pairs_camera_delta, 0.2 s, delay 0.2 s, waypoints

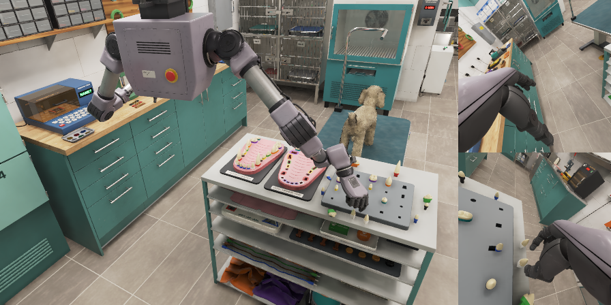R 498 213 1243, 5 85 52, 50 43 -76, 19, tips 15 23 124, 23 70 126, 5 43 74, -11 40 66, -27 38 59. L -384 -312 1758, 5 85 52, -36 50 -79, 96, tips 15 12 123, 26 -105 124, 5 -106 125, -16 -106 122, -40 -102 103. Base. Camera 922, -5 -85 -52

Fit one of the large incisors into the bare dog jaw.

R: position x=+1 y=+17 z=+10 rotation rx=-0.1 ry=-0.9 rz=-0.6 grip=-6 thumb thumb_x=+0 thumb_y=+4 thumb_z=+0 index index_x=+0 index_y=-5 index_z=+0 middle middle_x=+0 middle_y=+0 middle_z=+0 ring ring_x=+0 ring_y=+0 ring_z=-1 little little_x=+0 little_y=+0 little_z=-1 | L: position x=+0 y=+0 z=+0
